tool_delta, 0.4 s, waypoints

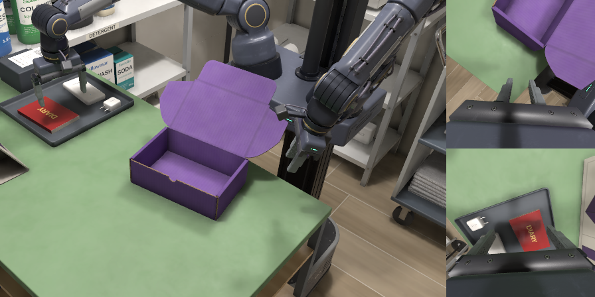R -379 775 1152, -1 100 7, -79 4 -61, 110. L 222 735 882, -22 96 15, 1 -16 99, 34. Base. Camera 881, 5 63 78, 100 -8 0

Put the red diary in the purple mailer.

R436527524494507468500 L469500492499514530500 B500500500
